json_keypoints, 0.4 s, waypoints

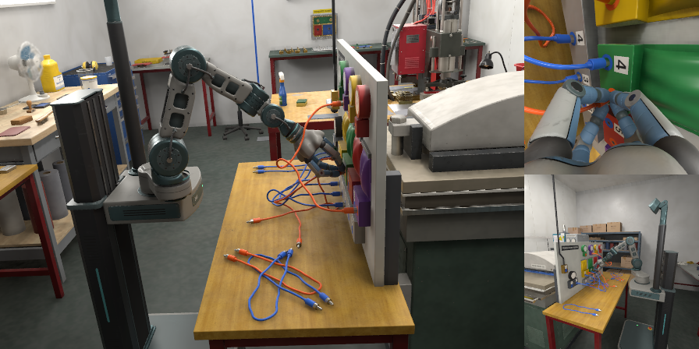R 639 -64 991, 74 0 -68, 48 -71 52, 6, tips 0 -16 153, 6 0 159, 0 9 159, -20 0 156. Base. Camera 522 -1462 1522, -8 93 -36, 100 6 -7
{"arm": {"points": [550.9, -64.3, 1072.6, 633.1, -54.7, 984.7, 645.6, -73.5, 998.3], "thumb": [0.0, -16.2, 152.8], "index": [6.2, 0.0, 159.3], "middle": [0.0, 9.3, 159.0], "ring": [-20.0, 0.0, 155.6]}, "base": [0.0, 0.0, 0.000]}

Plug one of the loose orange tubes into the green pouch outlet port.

{"arm": {"points": [550.5, -65.0, 1071.1, 634.6, -57.9, 985.3, 644.1, -72.2, 995.7], "thumb": [0.0, -1.1, 144.3], "index": [-31.8, 0.0, 126.8], "middle": [0.0, -28.1, 127.6], "ring": [12.0, 0.0, 134.1]}, "base": [-0.1, 0.0, 0.000]}
